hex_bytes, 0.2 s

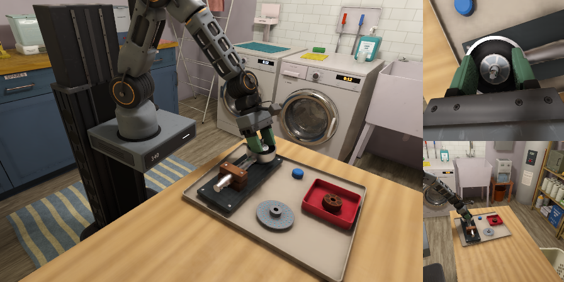R 162 388 625, 36 84 -40, -74 0 -67, 51. Base. Camera 468, 1 52 86, 100 -2 0

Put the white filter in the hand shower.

80080080080080080064E800800800
